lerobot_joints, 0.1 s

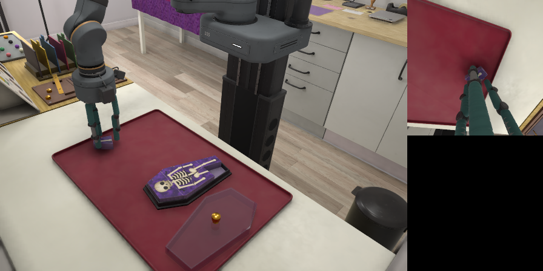R joints 34 -47 55 97 -8 32 -55, 575 3 36, 0 0 -100, 86 -51 0, 49. Torso joints 887. Camera 874 706 585, -56 -57 -60, -73 68 4
{"j1.pos": 34.0, "j2.pos": -47.3, "j3.pos": 54.8, "j4.pos": 97.2, "j5.pos": -8.1, "j6.pos": 32.2, "j7.pos": -54.6, "grip.pos": 39, "t1.pos": 887.2}

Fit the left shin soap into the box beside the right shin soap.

{"j1.pos": 34.0, "j2.pos": -47.3, "j3.pos": 54.9, "j4.pos": 97.2, "j5.pos": -8.1, "j6.pos": 32.2, "j7.pos": -54.6, "grip.pos": 24, "t1.pos": 887.2}
